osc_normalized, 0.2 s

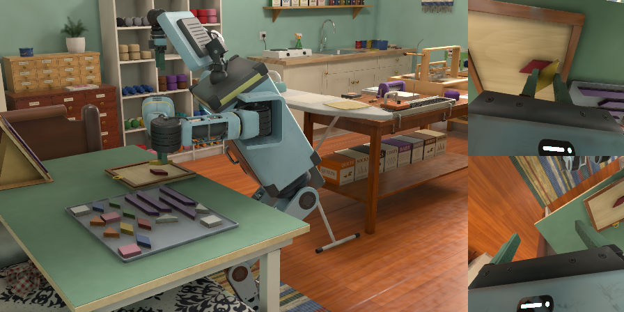R 293 -403 1196, 0 0 -100, 0 100 0, 110. L 370 30 900, 0 1 -100, -23 97 1, 30. Base. Camera 646 1889 1455, -28 -92 -28, -96 29 -1

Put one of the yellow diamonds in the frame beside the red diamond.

[0.000, 0.000, 0.000, 0.000, 0.000, 0.000, -1.00, -0.040, -0.229, -0.091, 0.010, 0.003, 0.125, 0.51, 0.000, 0.000, 0.000]
